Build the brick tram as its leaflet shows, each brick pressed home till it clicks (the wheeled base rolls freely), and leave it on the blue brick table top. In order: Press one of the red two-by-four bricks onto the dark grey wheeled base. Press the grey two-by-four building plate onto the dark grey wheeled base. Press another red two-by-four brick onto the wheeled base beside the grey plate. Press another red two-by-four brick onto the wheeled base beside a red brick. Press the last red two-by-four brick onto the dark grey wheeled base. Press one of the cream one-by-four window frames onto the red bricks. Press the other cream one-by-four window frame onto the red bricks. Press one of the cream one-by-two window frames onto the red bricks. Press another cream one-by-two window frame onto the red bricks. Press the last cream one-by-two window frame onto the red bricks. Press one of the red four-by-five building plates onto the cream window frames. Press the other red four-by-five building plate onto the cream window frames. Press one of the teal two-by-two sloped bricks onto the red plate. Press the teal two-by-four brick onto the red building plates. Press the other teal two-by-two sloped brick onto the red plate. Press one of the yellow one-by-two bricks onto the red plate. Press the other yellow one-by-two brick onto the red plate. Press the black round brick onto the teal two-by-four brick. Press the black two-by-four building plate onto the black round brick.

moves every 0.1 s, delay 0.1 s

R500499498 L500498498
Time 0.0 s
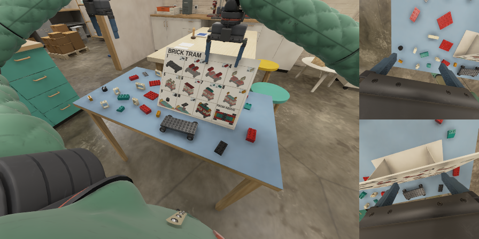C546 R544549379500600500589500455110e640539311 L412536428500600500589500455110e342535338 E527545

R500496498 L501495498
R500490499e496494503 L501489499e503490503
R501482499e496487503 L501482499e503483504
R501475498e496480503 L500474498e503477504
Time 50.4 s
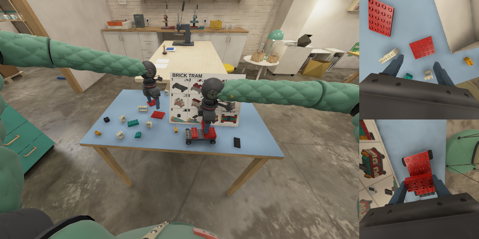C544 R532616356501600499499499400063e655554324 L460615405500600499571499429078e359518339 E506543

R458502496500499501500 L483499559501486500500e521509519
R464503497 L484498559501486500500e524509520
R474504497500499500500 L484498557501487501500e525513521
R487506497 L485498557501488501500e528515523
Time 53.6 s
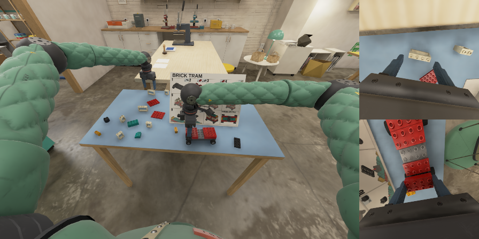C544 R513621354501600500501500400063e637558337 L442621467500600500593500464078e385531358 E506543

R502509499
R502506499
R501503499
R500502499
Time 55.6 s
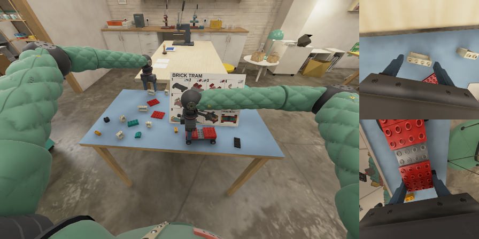C544 R513627354500600500502500400063e637561337 L442627468500600499593500463078e386535359 E506543

L501512498e509514505
L500504498
hold
hold
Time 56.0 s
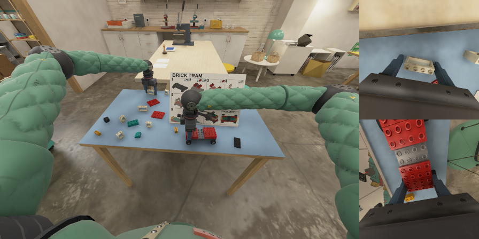C544 R513627354500600500502500400063e637561337 L443634467500600500593500463078e386538359 E506543

R501499499500500500510 L501498499500500500475
hold
hold
hold
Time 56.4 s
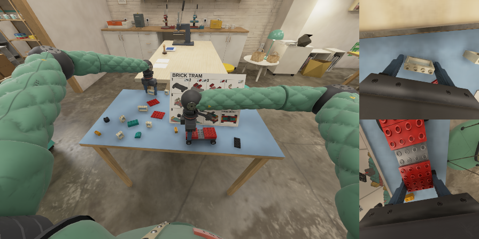C544 R514627354500600500502500400072e637561337 L442634468500600500593500463074e386538360 E506543

hold
hold
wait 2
R500491499 L500491495
R500481499 L500483489
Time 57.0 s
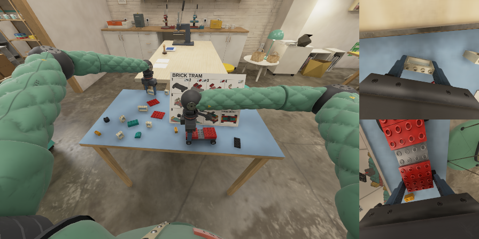C544 R514627354500600500502500400073e637561337 L442634468500600500593500463063e386538360 E506543

R500464499 L499473477500501500500
R501450498500500500505e501474500 L498469466500502500500e482481488
R501442498e500469500 L497467469500503500500e485482489
R501438499500499500500e501469499 L499469476499504500500
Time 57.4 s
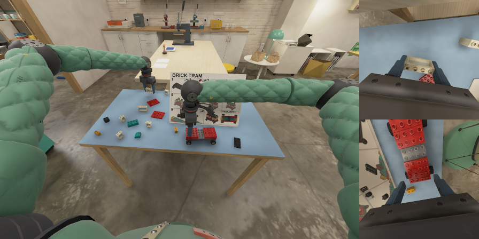C544 R513614353500600500502500400073e638554337 L442625459500600501592500461063e378531354 E506543

R501440500500496500500e499472499 L504477480499504501500
R501444501500492500500e498474499 L508484478499504501500
R501449502500490500500e498477499 L513488464500506500500
R501454504500490500500 L517491450500509500500
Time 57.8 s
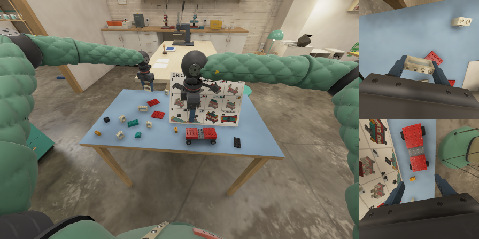C544 R514589354500600500508500400078e638540336 L443615450499600500590501456063e373524350 E506543

R500459509500490500500 L519494442500511500500
R500462515500489500500 L522497440499512500500e487497490
R501469520500489500500 L522498439499513500500e490495491
R501475523500489500500 L522499440499513500500e491496492
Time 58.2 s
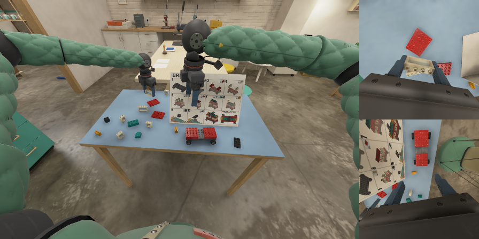C544 R514571358500600500523500403078e636532336 L451613428499600501582501443063e364520343 E506543

R500481526500489499500 L522499440499513500500e491499493
R499484530500488500500 L522499439499514500500e494499495
R500489535500487500500 L521499441499514500500e497499497
R501493539501486500500 L522498447499514500500e500498500
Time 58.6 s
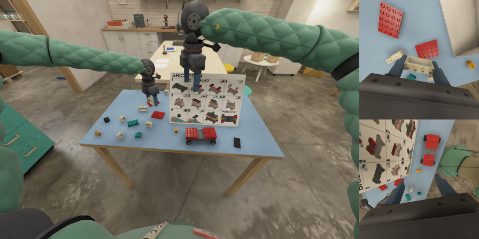C544 R513563370500600500539500408078e633529338 L459613403499600501570501428063e359517338 E506543

R500495548501482500500 L524498453499513500500e506499505
R499497556501479500500 L525499459499511500500e509499508
R499499559501478500500 L527499466500510500500e513499511
R499499561501477500500 L530499468500510500500e518497514
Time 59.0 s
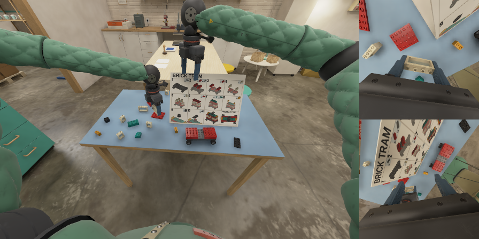C544 R513561390500600500561500421078e627531342 L469613384499600500556501417063e359516338 E506543

R500499560501477500500 L535499470499511500500e527497519
R500499559501477500500 L539498472499511500500e532498522
R500499560501477500500 L543498476500511500500e536499524
R499499559501479500500 L545499480500511499500e539499524
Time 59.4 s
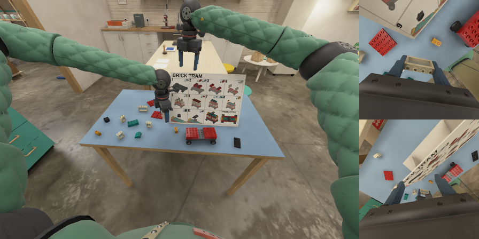C544 R512561416500600499584500445078e615532348 L483613371499600500542500409063e369513344 E506543

R499500553502482500500 L551499483500511499500e547500526
R499501548502484500500 L558498485500512500500e556501529
R500504540501487500500 L561499486500512500500e559504528
R500508536501488500500 L563499485500512499500e560505525
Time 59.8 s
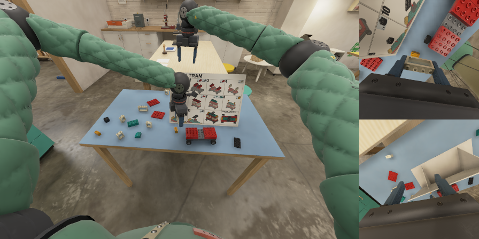C544 R511562439499600499596500471078e601532352 L504613364499600500526500403063e388510354 E506543

R500513530502490500500 L562499485500511499500e560506521
R500516526502492500500 L560499486500510500500e560506518
R500522523501492500500 L556500487500509500500e556509515
R499528520501492500500 L548501489501507499500e547512512
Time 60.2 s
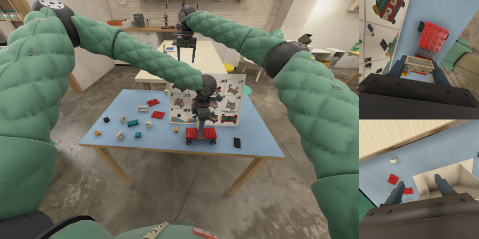C544 R511567453499600500599501485078e590534355 L530614358499600500510500400063e414510362 E506543

R499535515501493499500 L537504491501504499500e536512509
R499538511501495499500 L526505493500502499500e527510506
R500536505 L514507497e515512505
R499532501 L505508498500501500500
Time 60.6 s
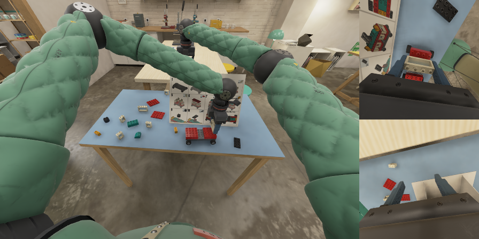C544 R511581460500600500600500495078e584541357 L546615354500600500503500400063e430512365 E506543

R499523499 L500505499
R499514499
R500505499
hold
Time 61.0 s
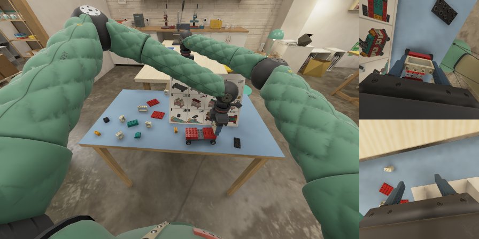C544 R510593461500600500600500496078e585546357 L547618354500600500502500400063e432513366 E506543

R500498498
hold
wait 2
R499498499
L499499500
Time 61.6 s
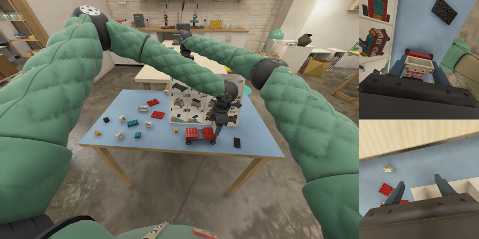C544 R511593461500600500600500496078e585547358 L547618354500600500502500400063e432513366 E506543

hold
L500499499
R500498498
hold
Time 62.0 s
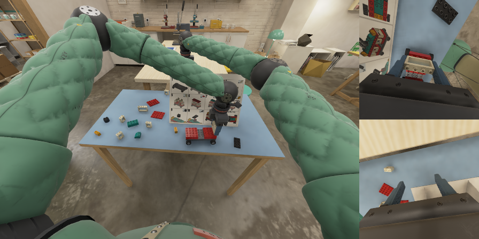C544 R510593461500600500600500496078e584547358 L547618354500600500502500400063e432514366 E506543

L500499499
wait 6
L500500498
L501502498
L501503498
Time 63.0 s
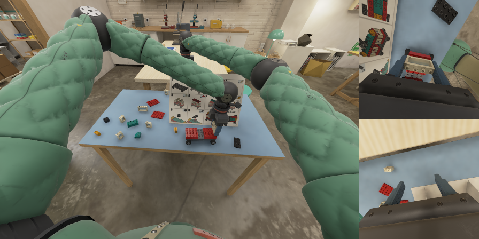C544 R510593461500600500600500496078e585547358 L547619354500600500502500400063e432514366 E506543

L500503498
L500502498
L500502499
hold
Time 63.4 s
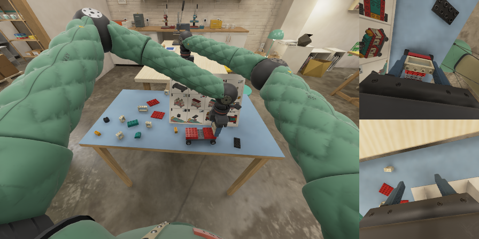C544 R510593461500600500600500496078e585547358 L547620354500600500502500400063e433515366 E506543

hold
hold
L500502499
L500504499
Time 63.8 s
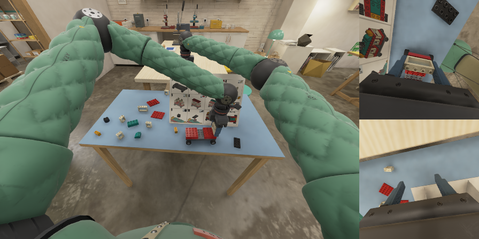C544 R510593461500600500600500496078e584547358 L547620354500600500502500400063e433515366 E506543

L500507499
L500508499
hold
hold
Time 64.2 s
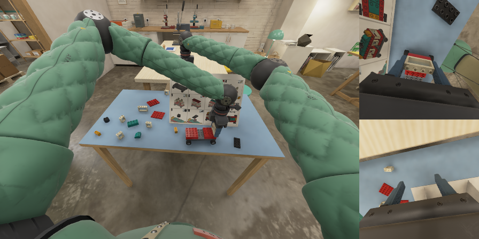C544 R510593461500600500600500496078e585547358 L547621354500600500502500400063e433516367 E506543

hold
L500502499
L500500499500500500510
L500499499
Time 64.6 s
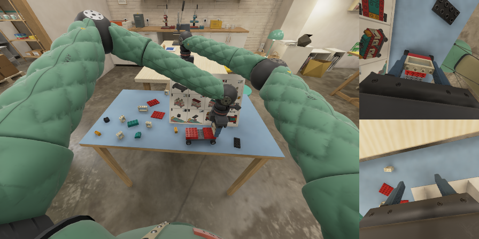C544 R510593461500600500600500496078e584547358 L547621354500600500502500400063e433516367 E506543

hold
hold
R499497497 L500496498
R494495494 L500489498
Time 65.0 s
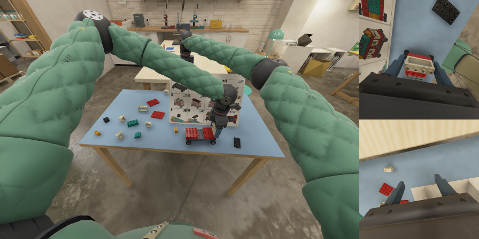C544 R510593461500600500600500496078e585547357 L547621354500600500502500400073e433516366 E506543

R486493490 L500482499e496496499
R472492481 L499476499e495492497
R460494473 L496476499500500500460e492492497
R450496467 L485480499500499500460e482495497
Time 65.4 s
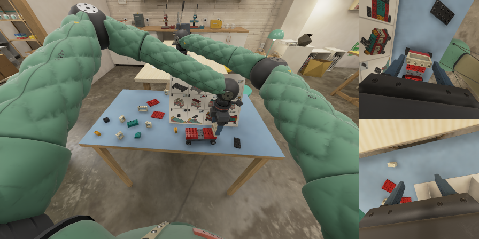C544 R502591455500600500600500496078e584546358 L547614354500600500502500400073e431512365 E506543

R448497465 L472487499500497500460e471497496
R448499465 L455493499500493500460e455500493
R448499465 L443496500500490500480e443502490
R448498465 L436498500500488500500e437502486
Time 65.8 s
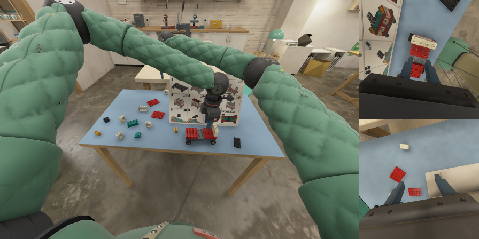C544 R481590441500600501600500496078e577546359 L533609354500600500509500400030e419508362 E506543

R448498465 L435498499500486500500e436502482
R453499467 L436498498500485500500e436504478
R458500470 L438499498500484501500e438506476
R464503474 L438500499500483501500e438508472
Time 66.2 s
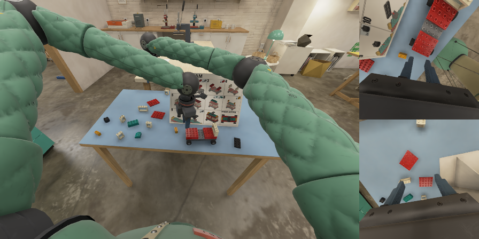C544 R460590428500600501600500496078e568546360 L506609354501600500529500404030e393507354 E506543

R467507477 L438499499500483501500e439511469
R471513479 L437499499500483501500e438512464
R474518481500499501500 L437499499500482501500e438513460
R479522484 L438499499499482501500e440517457
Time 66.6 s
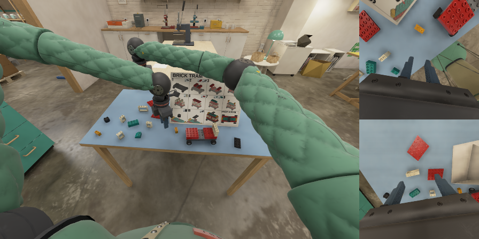C544 R447595419500600500600500496078e559547360 L479609354501600501552500415030e366509340 E506543

R484524488 L438498499500483501500e442520453
R489529491 L437499500500484501500e444523449
R491532492 L438499499500485501500e449525447
R495533494 L441501499500486501500
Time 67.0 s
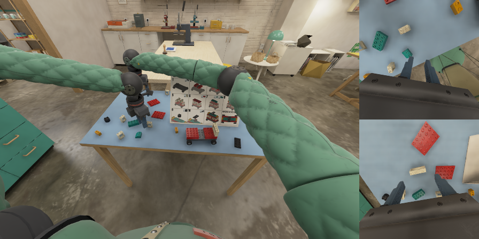C544 R440607414500600500600500497078e555554360 L453609354501600500571499430030e341517319 E506543

R498532497 L443503500500488501500e455546448
R500524499 L449506500500490501500e463552454
R500514499 L456511500500492501500
R501505499 L467516500500495501500
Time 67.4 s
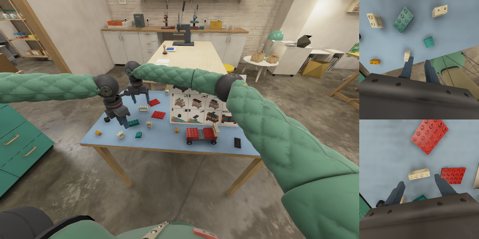C544 R439619414500600500600500497078e555561360 L430612354501600500582499443030e323534296 E506543

L477519499500497501500
R502498499 L488517499500498500500
L495512499
L499506499
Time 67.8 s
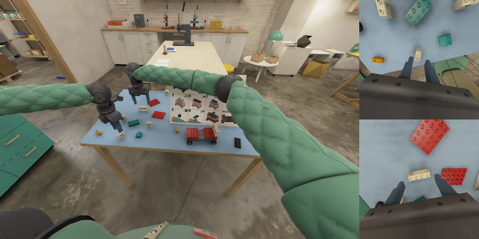C544 R439620414500600500600501497078e555562360 L421620354501600500585499447030e318542287 E506543

hold
hold
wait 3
R502498499 L502497499
hold
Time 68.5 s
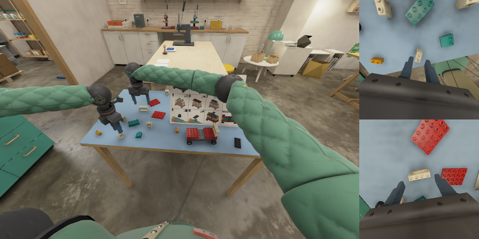C544 R439620414500600500600500497078e555562360 L421621354501600500585499447030e317543286 E506543

L502498499
hold
hold
R501506499
R501515499
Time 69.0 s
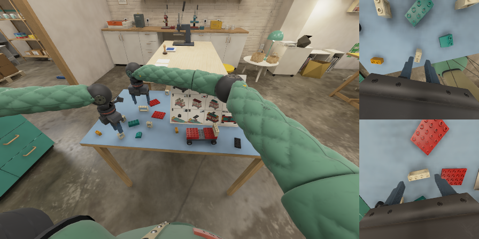C544 R439620414500600500600500497078e555562360 L421621354501600500585499447030e317543287 E506543

R501524499
R500526500
R501523499
R501514499
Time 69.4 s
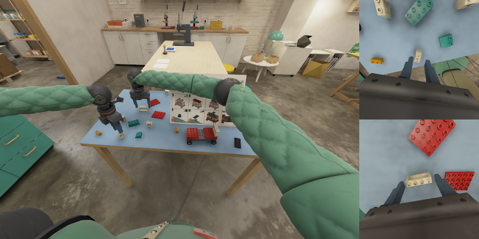C544 R439630414500600500600500497078e554567359 L421621354501600500585499447030e318543287 E506543

R501505499
hold
hold
R501498499500500499475
